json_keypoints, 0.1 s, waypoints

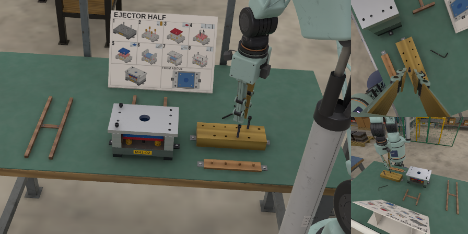R 605 126 143, 0 0 -100, 77 -64 0, 22. Base. Camera -533 551 1069, 77 -14 -63, -14 -99 5
{"arm": {"points": [605.5, 125.9, 262.6, 589.4, 139.1, 142.6, 621.4, 112.4, 142.6]}, "base": [0.0, 0.0, 0.000]}

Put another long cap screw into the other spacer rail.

{"arm": {"points": [605.5, 126.1, 257.6, 589.4, 139.1, 137.6, 621.4, 112.4, 137.6]}, "base": [-0.1, -0.5, 0.001]}
